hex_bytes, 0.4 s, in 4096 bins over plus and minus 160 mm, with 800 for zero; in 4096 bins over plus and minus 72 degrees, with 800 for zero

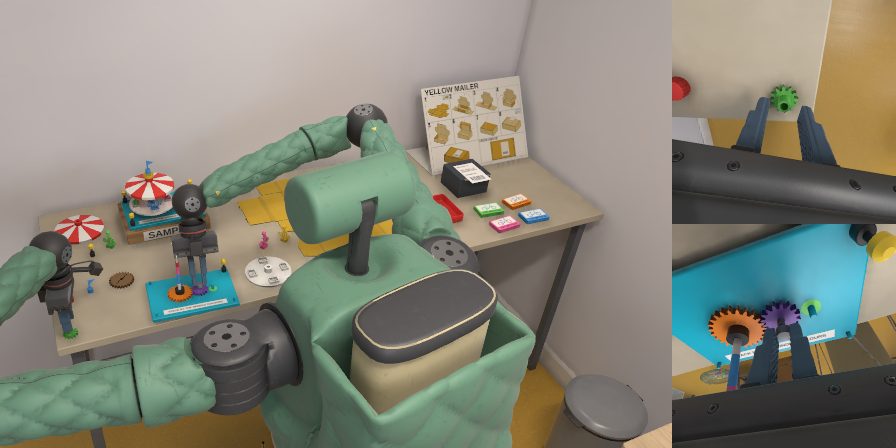R -287 1107 1281, 12 93 -35, 96 -1 29, 14. L -567 1110 1116, 1 100 0, 24 0 -97, 31. Camera 1155, 4 58 82, 100 -6 0

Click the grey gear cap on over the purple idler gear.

8187E4804800800800FFF7FF802800800800800B6F
